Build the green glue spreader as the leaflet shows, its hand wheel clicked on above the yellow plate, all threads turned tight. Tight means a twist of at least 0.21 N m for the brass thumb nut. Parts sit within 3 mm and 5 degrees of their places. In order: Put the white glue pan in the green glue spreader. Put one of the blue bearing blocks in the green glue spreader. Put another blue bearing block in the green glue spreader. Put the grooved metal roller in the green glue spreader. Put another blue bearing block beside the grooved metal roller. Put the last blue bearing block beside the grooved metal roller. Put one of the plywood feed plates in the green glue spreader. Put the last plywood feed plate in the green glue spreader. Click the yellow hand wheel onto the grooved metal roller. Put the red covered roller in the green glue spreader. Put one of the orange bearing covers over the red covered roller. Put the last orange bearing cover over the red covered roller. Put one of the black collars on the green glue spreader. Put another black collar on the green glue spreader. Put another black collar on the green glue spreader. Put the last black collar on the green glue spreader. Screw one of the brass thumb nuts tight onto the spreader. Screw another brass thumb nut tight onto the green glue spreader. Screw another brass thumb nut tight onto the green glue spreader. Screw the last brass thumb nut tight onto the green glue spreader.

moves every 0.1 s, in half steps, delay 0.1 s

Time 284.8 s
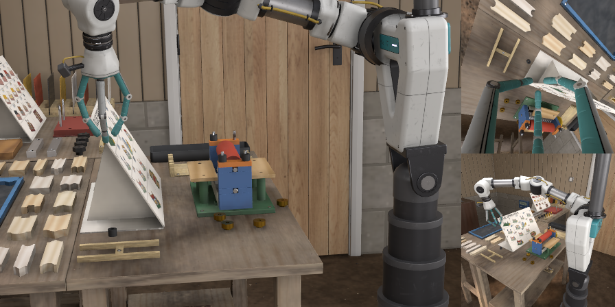C514 R433599659497596528488472595027t500480700i517510700m483510700e499519703

R503646497498498501500e482570497
R504646499
R504644499
R504638499
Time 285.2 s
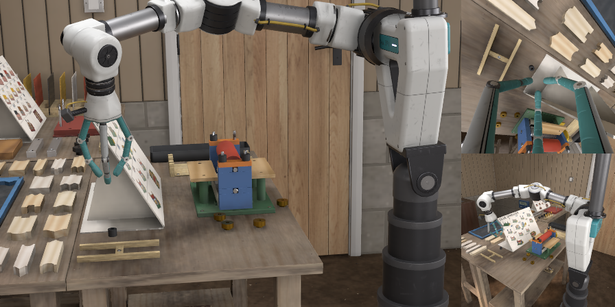C514 R433619659497596528488472595027t500480700i517510700m483510700e496530703

R504620499
R504596499
R503568500
R503546503
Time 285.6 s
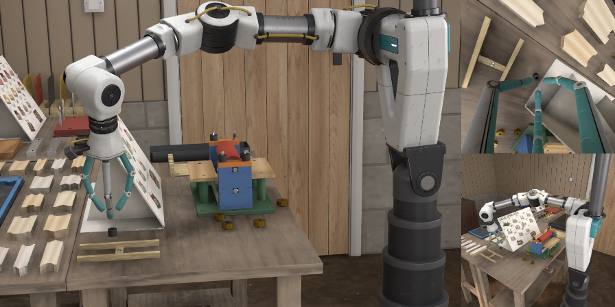C514 R433636659497596527488472595027t500480700i517510700m483510700e495539701

R501526502
hold
hold
hold
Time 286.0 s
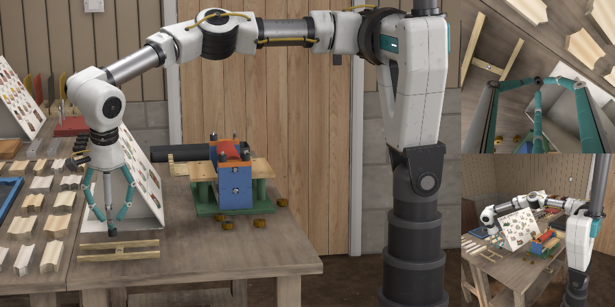C514 R433640659497596527488473595027t500480700i517510700m483510700e495542701

hold
R503510503
R501524507
R501536510
R499538511
R501526507
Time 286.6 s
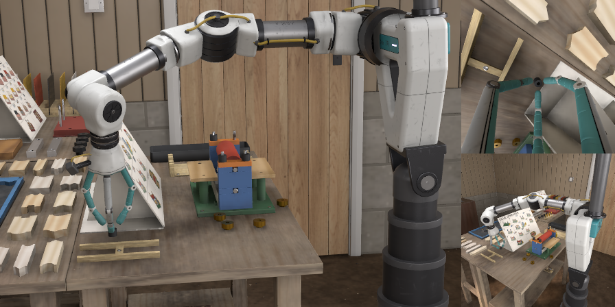C514 R433643660497596527488473595027t500480700i517510700m483510700e495544701

hold
R503504500
Rt500503500i497498500m503499500
Rt500505500i495497500m505498500
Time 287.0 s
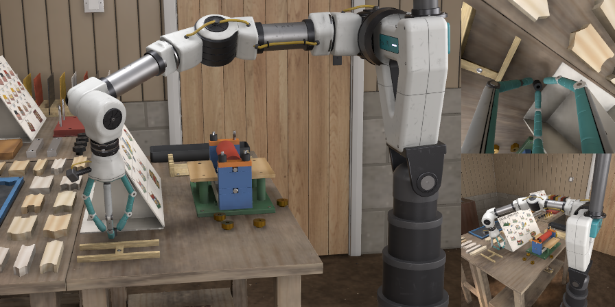C514 R433646661496596527488473595027t500480700i517510700m483510700e495545701

Rt500505500m505497500
Rt500505500i495497500m504497500
Rt500501500i499499500m501499500
Rt500504498i494496497m506496497
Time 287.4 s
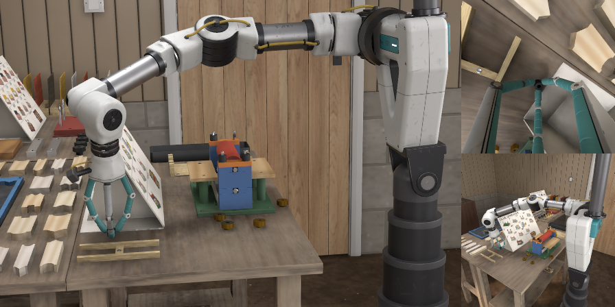C514 R433646661497596527488473595017t500486700i513508700m487508700e495546701

Rt500508497i489493495m512493495
Rt500511496i485492494m515492494
Ri486493495m514493495
hold
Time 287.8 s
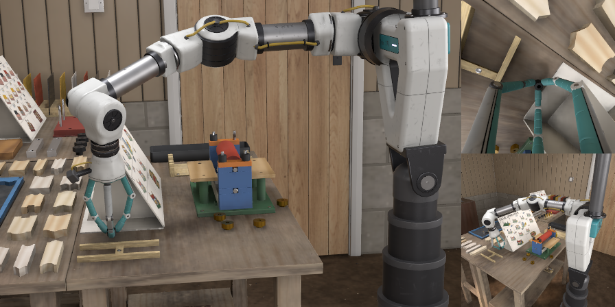C514 R433646661497596527488473595014t500487699i512507699m488507699e495546701

Rt500509497m513492495
hold
hold
R517478493
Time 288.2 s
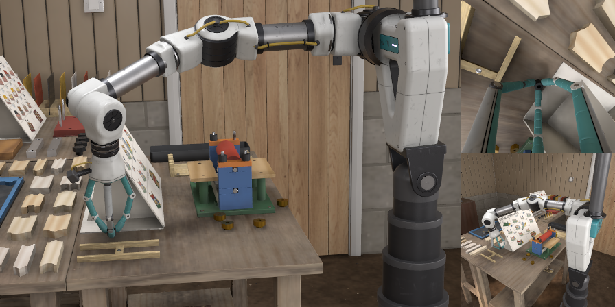C514 R433646661497596527488473595014t500487698i512507699m488507699e495546701

R535458488
R557430479
R574410475
R585398473500502500500e505414527
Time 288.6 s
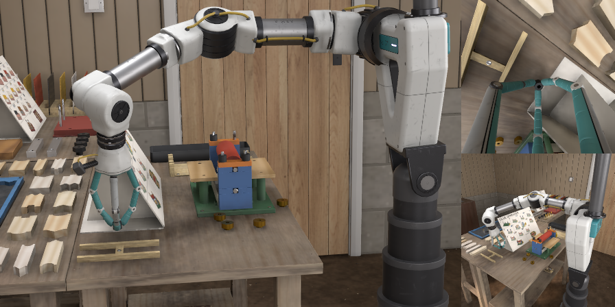C514 R439638659496596527488473595014t500487698i512507699m488507699e495538705

R592394477
R596400500
R596412533m514493495
R589432571
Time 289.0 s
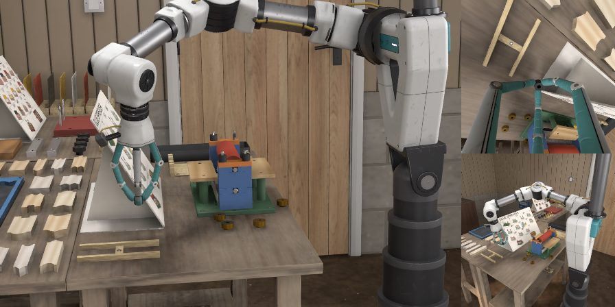C514 R453623658496596527488473595014t500487698i512507699m488507699e497523712

R580452600
R572466618e526454624
R567474625e533458625
R566476626
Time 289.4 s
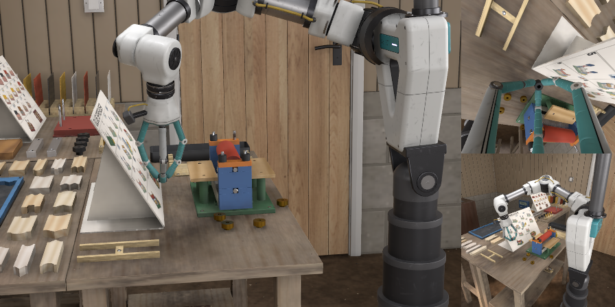C514 R465617674496596527489473596014t500487698i512507699m488507699e501514731

R566478626
R567478628
R566478629502502499500e555508638
R567478628e562518640
